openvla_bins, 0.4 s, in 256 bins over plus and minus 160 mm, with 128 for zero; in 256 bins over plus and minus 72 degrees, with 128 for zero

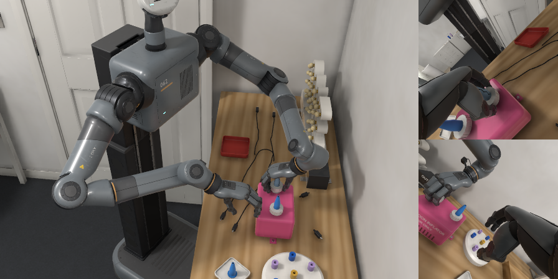R 111 217 1369, 31 79 52, 95 -21 -25, 55, tips 17 11 124, 27 82 125, 6 83 125, -16 83 121. L 244 167 1570, -1 75 66, 95 20 -22, 36, tips 15 -22 123, 26 -74 125, 6 -73 124, -15 -71 121. Base. Camera 1284, 0 -75 -66

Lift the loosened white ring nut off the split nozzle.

128 128 128 128 128 128 145 128 128 128 128 128 128 128 128 128 128 128 128 127 128 128 129 70 77 54 129 129 129 127 129 128 128 130 128 128 131 128 128 128 128
